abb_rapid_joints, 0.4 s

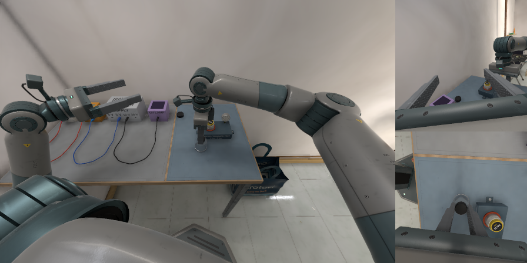R joints 88 -3 -84 95 -92 96 -9, 490 154 79, 0 0 -100, 96 27 0, 33. L joints -12 43 59 143 -86 63 -6, 438 410 288, 89 -46 -7, -46 -89 0, 128. Torso joints 644. Camera 129 32 527, 64 24 -73, 36 -93 0
T_ROB_R: MoveAbsJ [87.8,-2.9,-84.0,94.5,-91.8,96.0,-8.7], vmax, fine, tool0;
T_ROB_R: g_MoveTo 33.0;
T_ROB_L: MoveAbsJ [-11.7,42.6,59.0,142.9,-86.5,63.1,-5.9], vmax, fine, tool0;
T_ROB_L: g_MoveTo 128.0;
Set_torso [643.7];

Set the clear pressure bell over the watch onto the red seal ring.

T_ROB_R: MoveAbsJ [91.7,-3.1,-80.8,91.0,-88.0,98.9,-28.7], vmax, fine, tool0;
T_ROB_R: g_MoveTo 26.0;
